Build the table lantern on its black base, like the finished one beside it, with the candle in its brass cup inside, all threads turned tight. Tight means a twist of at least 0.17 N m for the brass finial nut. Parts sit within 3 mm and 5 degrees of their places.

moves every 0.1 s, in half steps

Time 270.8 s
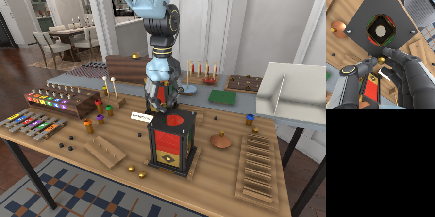C532 R498581390499600500405499468018t500480674i530512675m500522679r470511674e451445310

R498502500500540500500t500519492i500495499m500483494r500495499
R496502499500568500500t500516494i500499500r500499500
R496502499500590500500t500514495m500483495r500500501
R494502501500600500500t500512496i500502501m500485496r500502501
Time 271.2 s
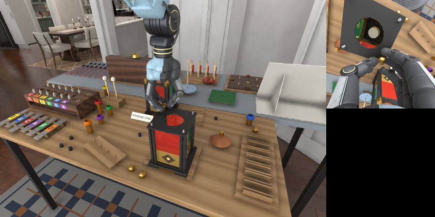C532 R498581390499600500401499516018t500481675i530510674m500523679r470509675e448444311

R496502501500602500500t500511496i500503501m500487496r500503501
R496502503500600500500t500509497i500503502m500488497r500503501
R496502503500600500500t500508497i500503501m500489497r500503501
R496502503500602500500t500507497i500503501m500488496r500503501
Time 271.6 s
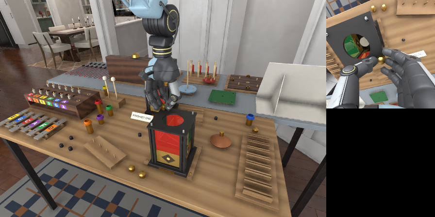C532 R498581390500600501434499575019t500480675i530513676m500522679r470512676e443444314

R498502502500602500500t500506498m500490497e468500517
R498504502500602500500r500502501
R498504502502600500500t500508497m500490496
R498502502502600500500t500509497r500499500
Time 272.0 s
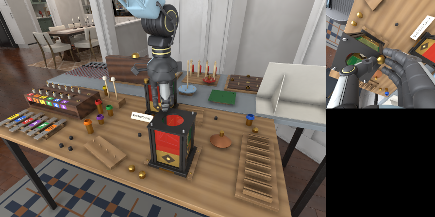C532 R498581390501600501497499600019t500479675i530514676m500521679r470514677e437444317

R498502502500600500500m500490497r500499500
R500504502500602500500t500510497
R500504502500602500500
R500502502502602500500
